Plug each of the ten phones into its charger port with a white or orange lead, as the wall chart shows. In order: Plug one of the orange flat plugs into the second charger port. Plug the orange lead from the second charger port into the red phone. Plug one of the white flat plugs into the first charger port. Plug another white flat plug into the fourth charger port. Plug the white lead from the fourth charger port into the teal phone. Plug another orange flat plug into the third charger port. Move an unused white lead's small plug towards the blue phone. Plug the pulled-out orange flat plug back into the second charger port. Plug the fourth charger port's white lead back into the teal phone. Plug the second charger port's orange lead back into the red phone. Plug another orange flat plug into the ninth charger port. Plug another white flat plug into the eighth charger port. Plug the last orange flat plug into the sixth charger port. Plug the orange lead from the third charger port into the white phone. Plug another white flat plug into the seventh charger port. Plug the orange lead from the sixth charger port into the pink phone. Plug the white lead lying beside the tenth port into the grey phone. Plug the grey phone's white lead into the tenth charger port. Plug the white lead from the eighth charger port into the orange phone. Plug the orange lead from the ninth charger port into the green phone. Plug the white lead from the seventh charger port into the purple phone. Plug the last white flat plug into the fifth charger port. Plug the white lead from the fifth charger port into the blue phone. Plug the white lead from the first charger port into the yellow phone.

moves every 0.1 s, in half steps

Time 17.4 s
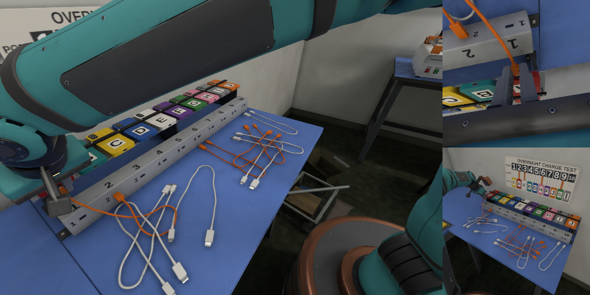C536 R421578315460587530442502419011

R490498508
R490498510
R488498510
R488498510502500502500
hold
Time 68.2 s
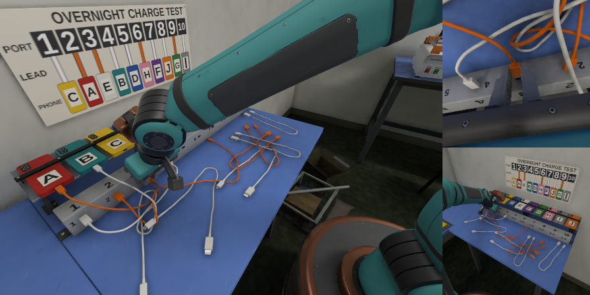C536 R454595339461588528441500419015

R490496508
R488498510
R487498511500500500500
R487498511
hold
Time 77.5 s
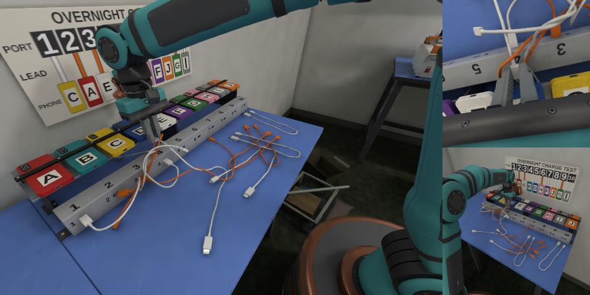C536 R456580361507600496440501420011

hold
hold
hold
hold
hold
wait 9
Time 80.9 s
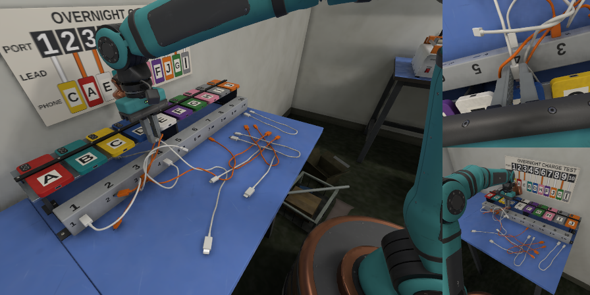C536 R456580361507600496440501420011

hold
hold
hold
hold
hold
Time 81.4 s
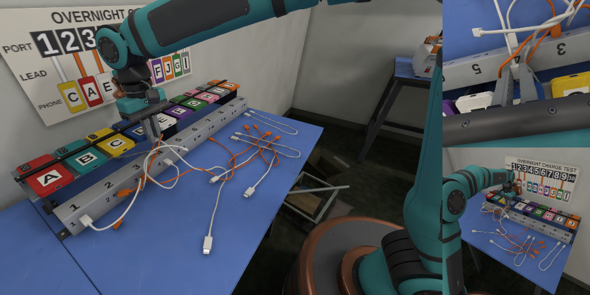C536 R456580361507600496440501420011

hold
hold
hold
hold
hold
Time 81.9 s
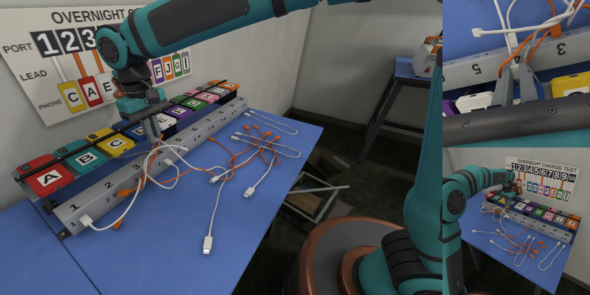C536 R456580361507600496440501420011

hold
hold
hold
hold
hold
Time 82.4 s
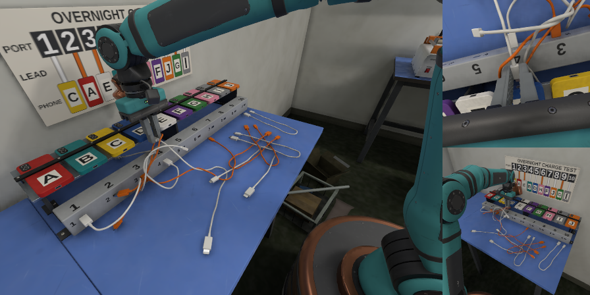C536 R456580361507600496440501420011

hold
hold
hold
hold
hold
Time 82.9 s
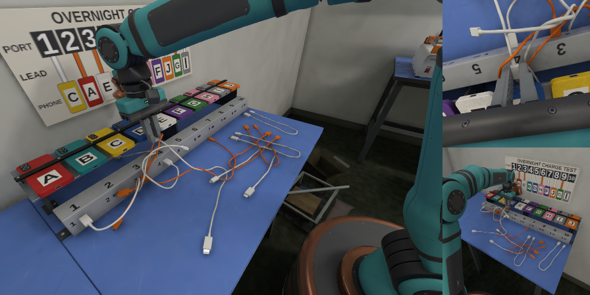C536 R456580361507600496440501420011

hold
hold
hold
hold
hold
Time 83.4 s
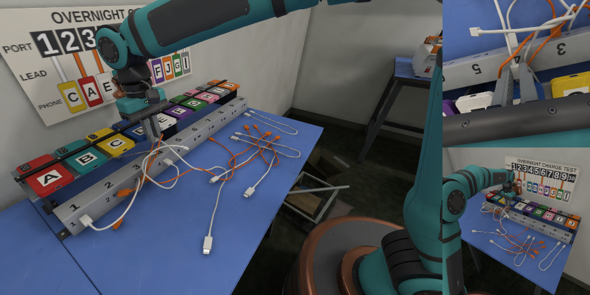C536 R456580361507600496440501420011

hold
hold
hold
hold
hold
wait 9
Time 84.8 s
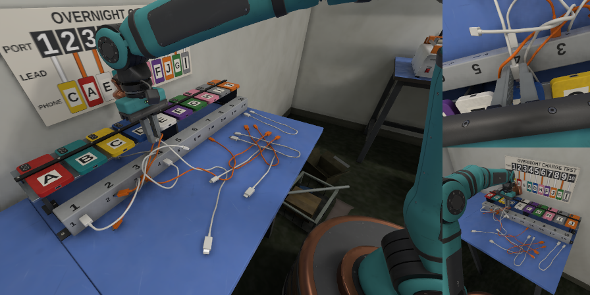C536 R456580361507600496440501420011

hold
hold
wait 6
R513500489502492502500
R523502479502484502500
R536504469503474505500
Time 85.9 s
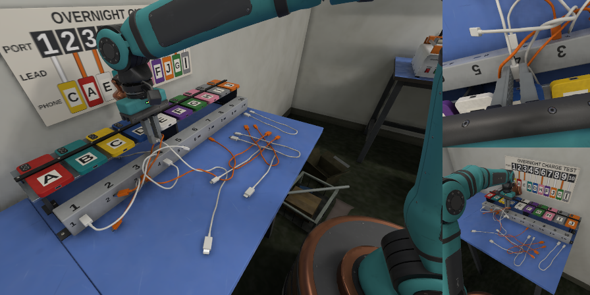C536 R457580361507600497443501418011

R540506466503470507500
R541508464503468507500
R541510462503468507500
R540514460503468507500
R540518458502466509500
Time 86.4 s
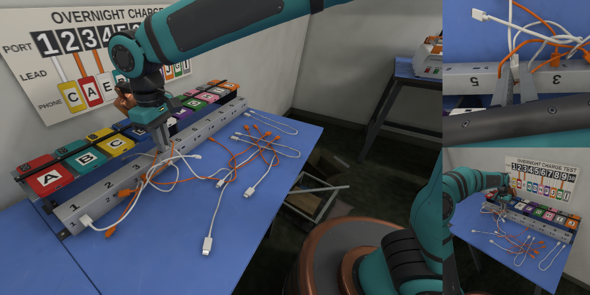C536 R464582354503600500460501408011

R539520455502466509500
R539522455502464509500
R537524455500464508500
R537524455500464508500
R535526454500464508500
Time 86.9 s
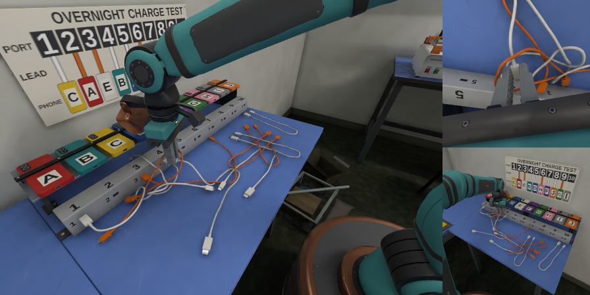C536 R471587346498600501483500402011

R535524454500466508500
R534522458499468506500
R530518466499472506500
R522512476
hold
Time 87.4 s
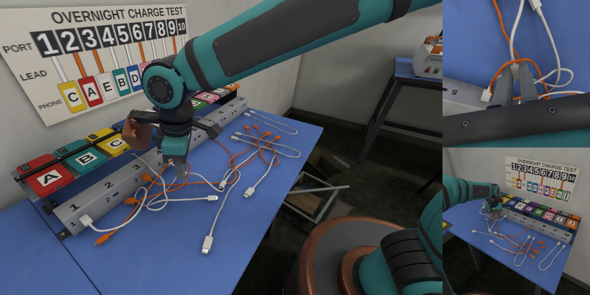C536 R476591339493600500503500400011

hold
R503498497500498500500
hold
hold
hold
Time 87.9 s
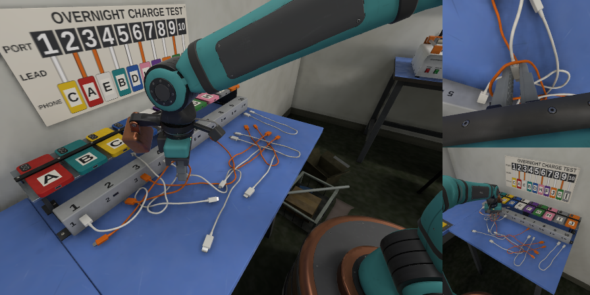C536 R477592338493600500505500400011

hold
R502498500
hold
hold
R504504499500490500500
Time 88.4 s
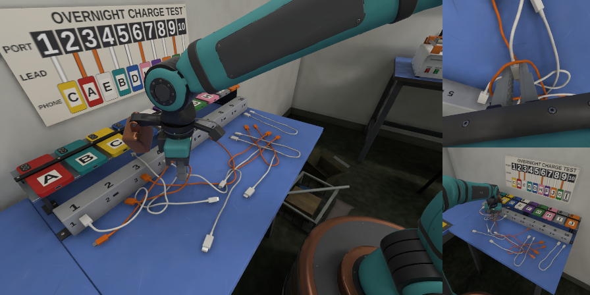C536 R477592338493600500505500400011

R507512495500480500500
R510520492500468500500
R512524490500462502500
R512526490500458502500
R512526490500456502500
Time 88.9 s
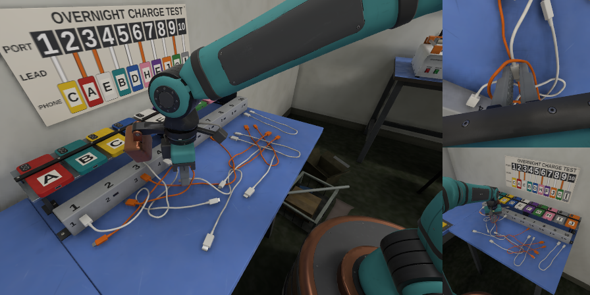C536 R478595337493600498523500403011

R512528490500458500500
R512530490500464500500
R508530492500474500500
R507528495500484500510
R505520497
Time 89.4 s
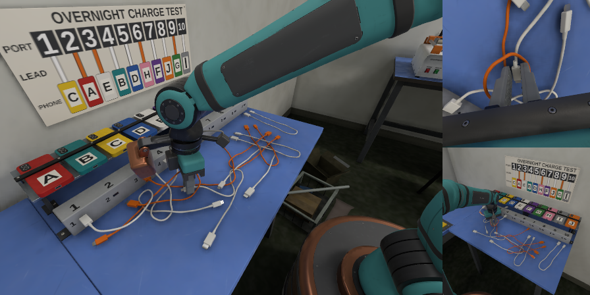C536 R480601335493600497544500410021

hold
hold
hold
hold
R500498500
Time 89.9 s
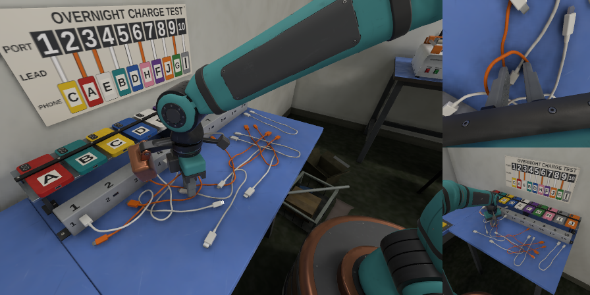C536 R480602335493600497545500411021

R500486500
R500468500
R502442498
R502422498
R502410498
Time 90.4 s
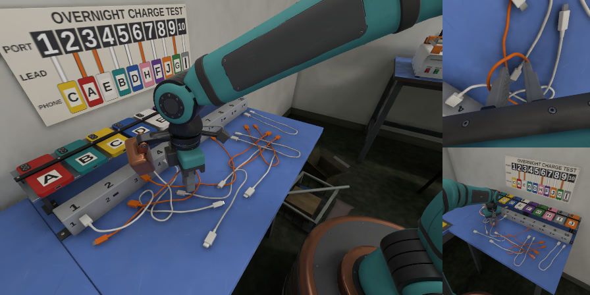C536 R480596335494600497545500411021

R502408498
R502422500
R502438500
R502460500
hold
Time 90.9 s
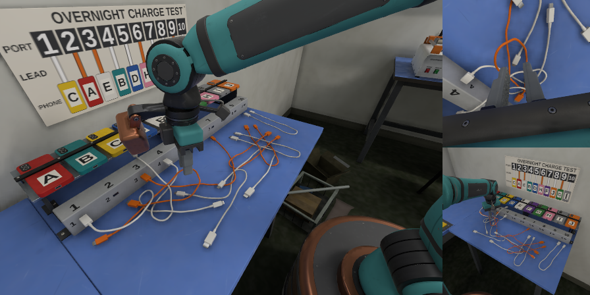C536 R480583335493600497545500411021

hold
hold
hold
R488502491499510506504
R471508483495522513500
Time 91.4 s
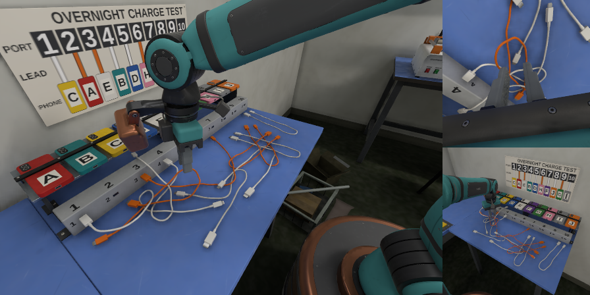C536 R480582335493600497544500410025

R446516474492540525500
R426524465490556537500
R403530458492572547500
R389534455494582556500
R391534455498582557500
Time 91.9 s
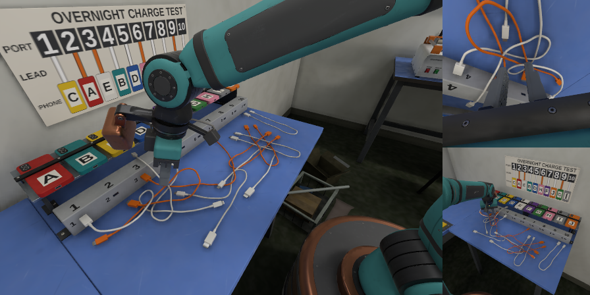C536 R466587329471596499510502401025

R402532462501574551500
R429530470502554539500
R451530479502534527500
R474522486502518517500
hold
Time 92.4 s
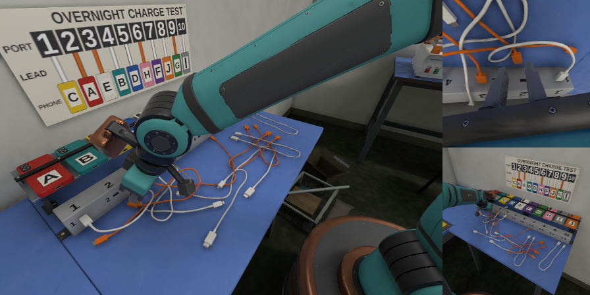C536 R452593324451586514474501403025

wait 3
R502498500
hold
hold
R502498500
R502498502
hold
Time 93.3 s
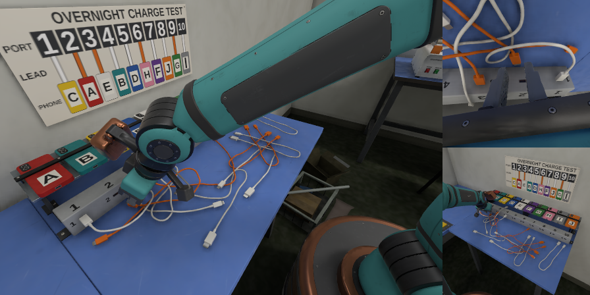C536 R451594324449585515473501404025

hold
hold
R494508501496500491500
R485520501493500484500
R479534502492500480500
R477540503494500482500
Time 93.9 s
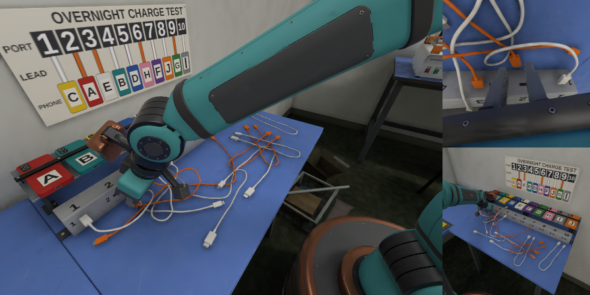C536 R450596324454588513473500404025

R479538503
R483532504
hold
R496512501
hold
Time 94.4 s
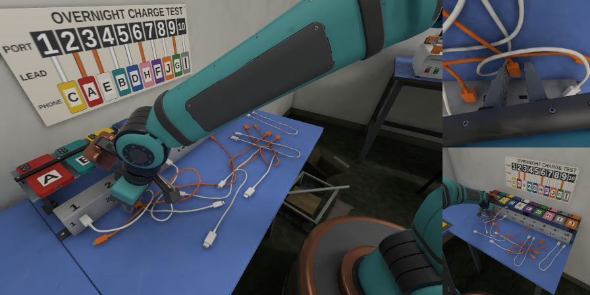C536 R447602325459590511473500404025

R500502500500500500475
hold
hold
hold
hold
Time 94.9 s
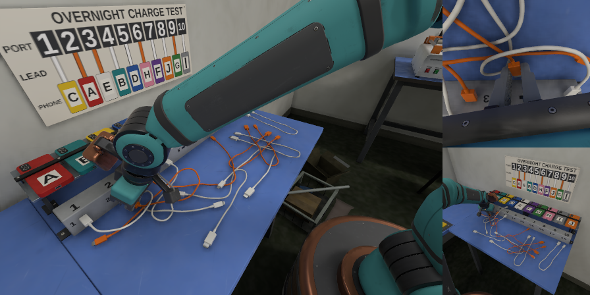C536 R447602325459590512473500404015

hold
R500486498
R500468500500502502500
R494442499501514504500
R488424497505530507500
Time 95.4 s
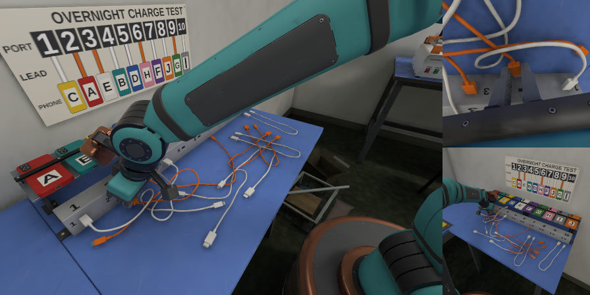C536 R446598325458590513470500405015

R480428496506548510500
R475448492510556512500
R479482495508550510500
R486510497507534508500
R494528499
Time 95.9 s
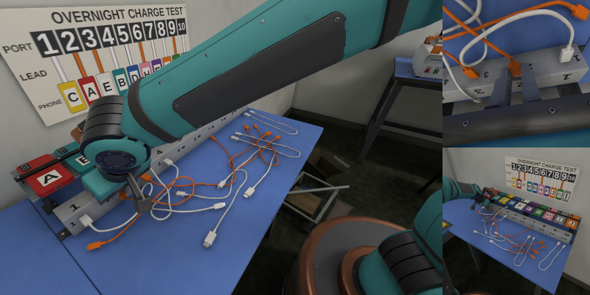C536 R442592324459587529444501417015

R498532500
hold
R502512500
hold
hold
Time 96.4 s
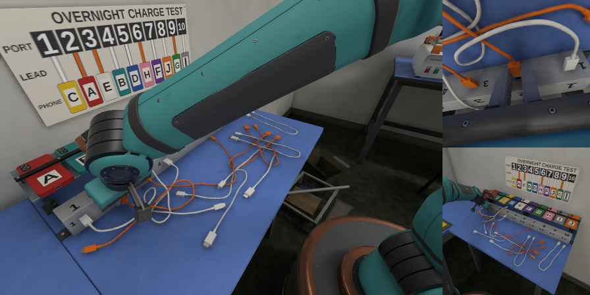C536 R442596324459586530442501418015

hold
hold
R500496500500500498500
R498496502503502497500
R495494503
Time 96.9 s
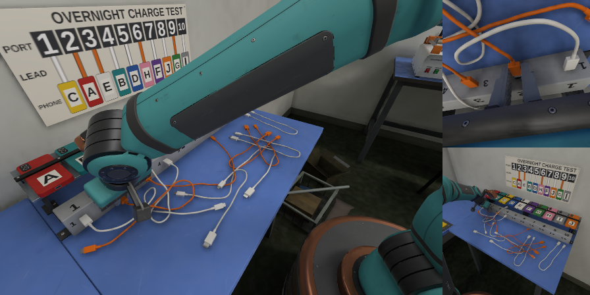C536 R442595324460587531442502419015

R493496505
R490496508502500498500
R490498510
R488498510
R485498511
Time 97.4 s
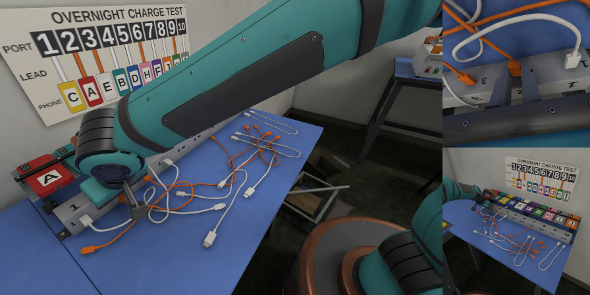C536 R440595325462587531442504419015

R485498511
hold
hold
hold
R495498503501500504510
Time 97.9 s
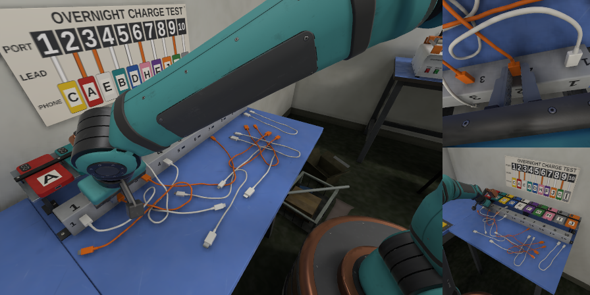C536 R439595326462587531442504419015

R498498502501500504509
R500498498
R501496496
R502482498
R503464503498500500500
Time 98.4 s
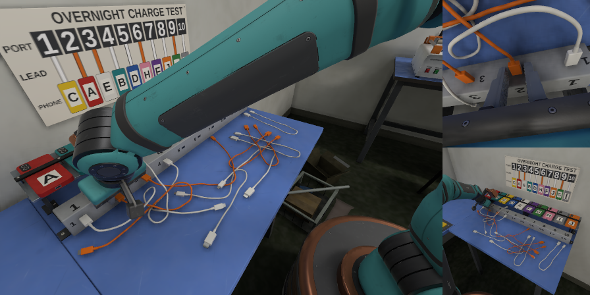C536 R439595326461587532441504419024

R511444523493504492500
R520430548485510484500
R529430580475516474500
R539434603469522466492
R540446607465522465500
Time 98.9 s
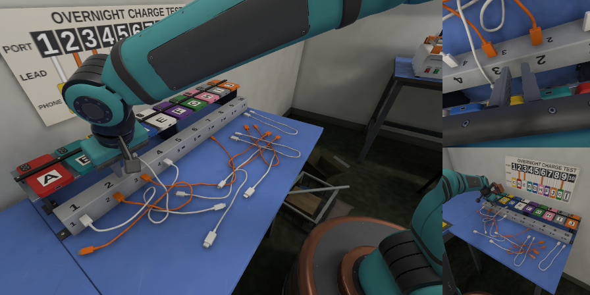C536 R443583337476594523435502424016

R538458597466522468500
R531476572473516475500
R522494548483512484500
R513504525
hold
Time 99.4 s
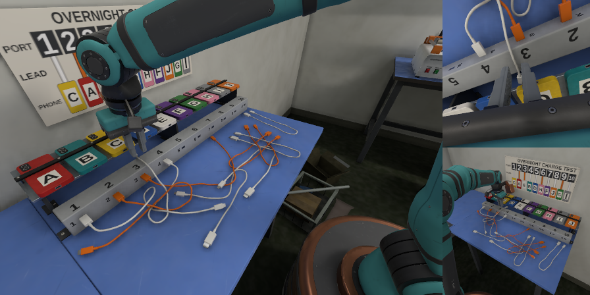C536 R448580349490599510429500430016

R503500503498500498500
R502498500
hold
R502498500500500500500
hold
R502508500500496502500
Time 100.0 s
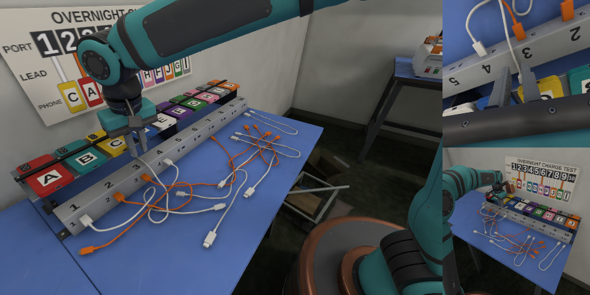C536 R448581350491599510429500430016

R500522502500492502500
R499534504500488502500
R499540506500488500500
R499536504
R499532504
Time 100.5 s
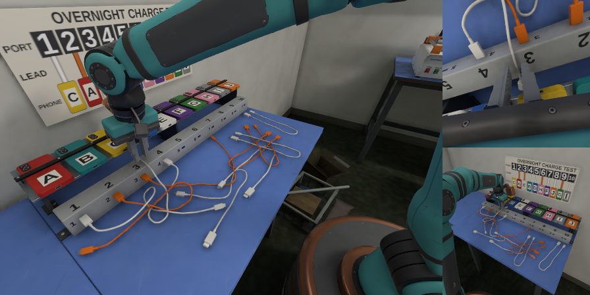C536 R448586351490599509433500426016

hold
R500510500
hold
R500498498500500502484
hold
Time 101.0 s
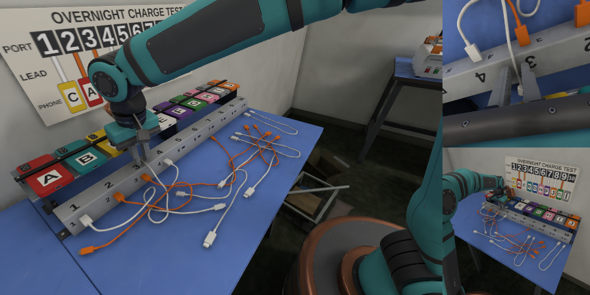C536 R447589351490599509434500425016

hold
R502498498
hold
hold
hold
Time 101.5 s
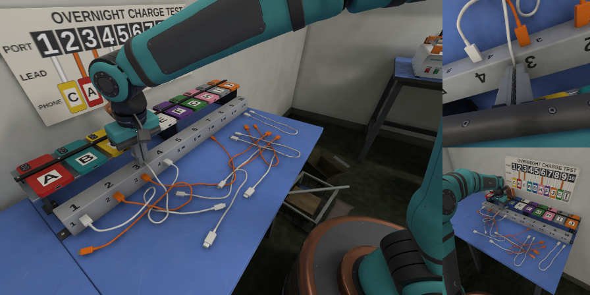C536 R447589351489599509434499425003

hold
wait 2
R501496496
hold
hold
R506490493
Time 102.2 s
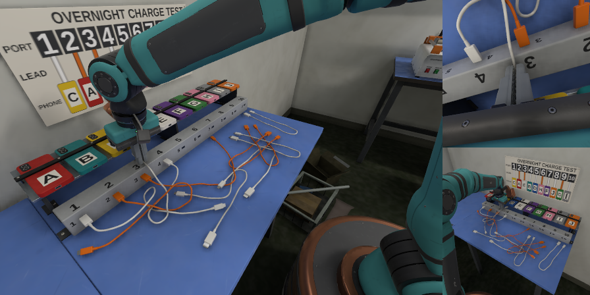C536 R447589351489599509434499425003

R513484489
R523484480
R530488474
R536496469
R538500467
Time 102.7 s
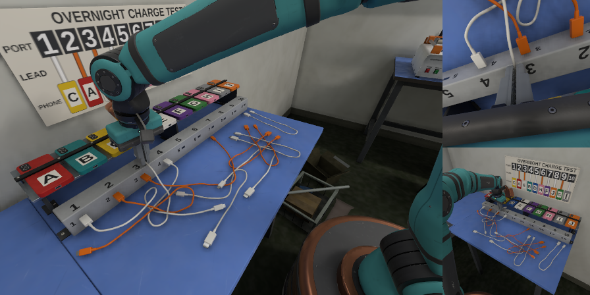C536 R451588347489599509434499425003

R536502469
R531504472
R523502480
hold
hold
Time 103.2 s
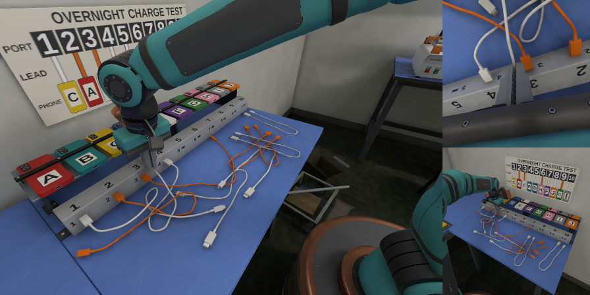C536 R456588343489599509434499425003

hold
hold
hold
hold
R500498498502500500517
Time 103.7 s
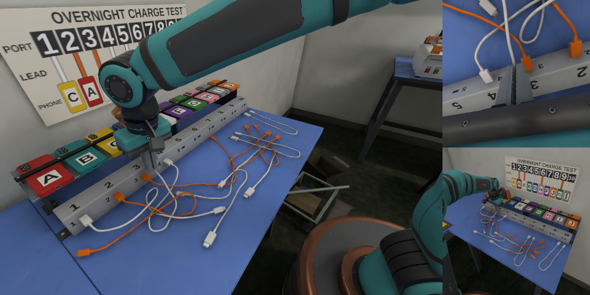C536 R456589343489599509434499425003

hold
hold
hold
R497496505
R487496513
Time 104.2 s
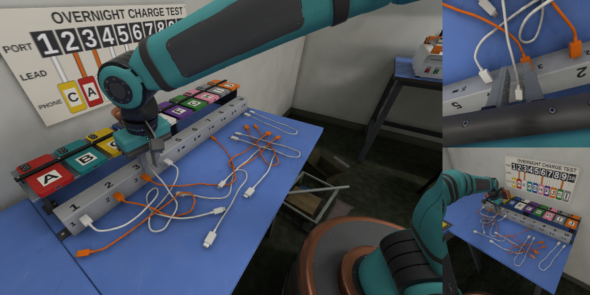C536 R456589342489599509434500425020

R476498523
R464500531
R462500533
R464500531500500500500
R476500523
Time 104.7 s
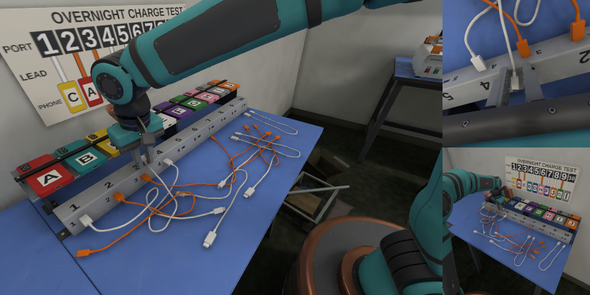C536 R450589348489599509434500425020

hold
hold
R500498502
hold
hold
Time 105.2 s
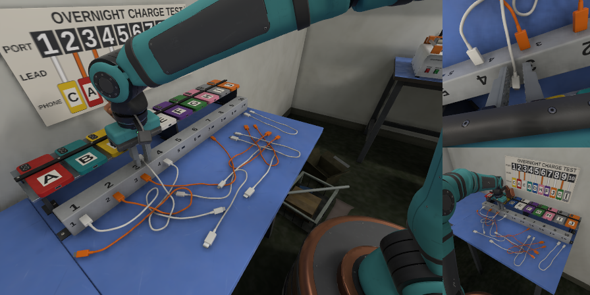C536 R448589350489599509434500425020

R500498498
hold
R500496500503502503500
R497496505507506508500
R494494509510508512500
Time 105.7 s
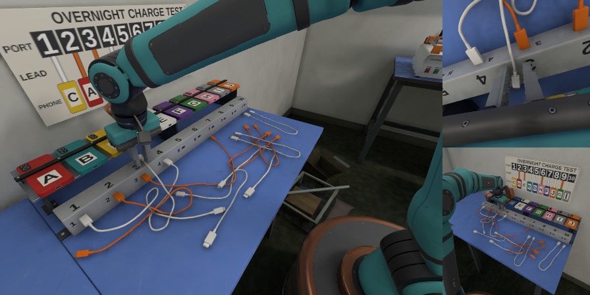C536 R448589350488599511433500426020

R493494511513512515500
R493494511515512516500
R493496513517512516500
R493496511515512514500
R493498511513510513500
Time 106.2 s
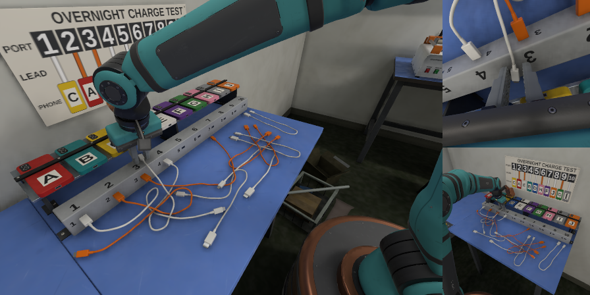C536 R447589352480596521428500431020

R494498507510508510500
hold
hold
R500498498502500500480
R502498498500500500500
